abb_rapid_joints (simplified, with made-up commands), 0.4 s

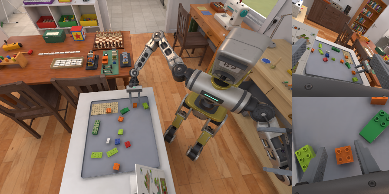R joints 62 125 -97 123 -43 35 -79, 253 -420 60, 49 42 -77, 65 -76 0, 47. L joints 37 48 27 131 -68 78 20, 329 213 431, 49 -87 -7, -81 -49 32, 110. Torso joints 355. Base. Camera 676 -11 869, -49 -36 -79, -61 79 2
T_ROB_R: MoveAbsJ [62.0,125.0,-96.6,122.8,-43.2,35.4,-78.9], v10, fine, tool0;
T_ROB_R: g_MoveTo 47.3;
T_ROB_L: MoveAbsJ [37.2,48.4,27.4,130.6,-68.3,77.9,19.9], v10, fine, tool0;
T_ROB_L: g_MoveTo 110.0;
Set_torso [354.8];
Set_base [0.0,0.0,0.0];

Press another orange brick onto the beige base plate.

T_ROB_R: MoveAbsJ [65.1,121.0,-103.4,119.6,-44.5,33.0,-81.4], v100, fine, tool0;
T_ROB_L: MoveAbsJ [37.3,48.4,27.4,130.5,-68.3,77.8,19.9], v10, fine, tool0;
Set_base [-0.1,0.0,0.0];
